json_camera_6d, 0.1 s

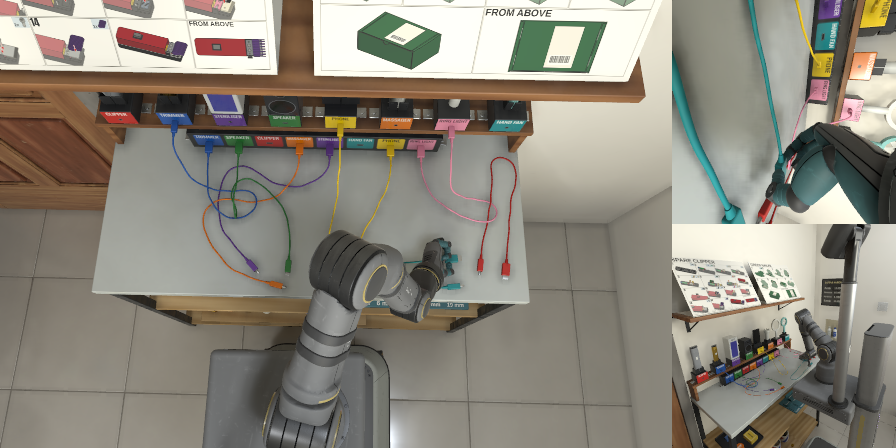R 252 76 1152, 71 15 69, -9 -95 29, 6, tips 14 26 91, 15 52 92, 5 37 62. Base. Camera 1145, 0 -29 -96
{"arm": {"position": [0.252, 0.076, 1.152], "rotation": [-0.701, 0.269, 0.661, -0.088, -0.952, 0.294], "gripper": 0.006, "thumb": [0.014, 0.026, 0.091], "index": [0.015, 0.052, 0.092], "middle": [0.005, 0.037, 0.062]}, "base": [0.000, 0.000, 0.000]}

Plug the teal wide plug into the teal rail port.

{"arm": {"position": [0.237, 0.045, 1.107], "rotation": [-0.692, 0.387, 0.609, -0.243, -0.920, 0.308], "gripper": 0.000, "thumb": [0.015, 0.036, 0.086], "index": [0.017, 0.042, 0.086], "middle": [0.005, 0.037, 0.059]}, "base": [0.000, 0.000, 0.000]}
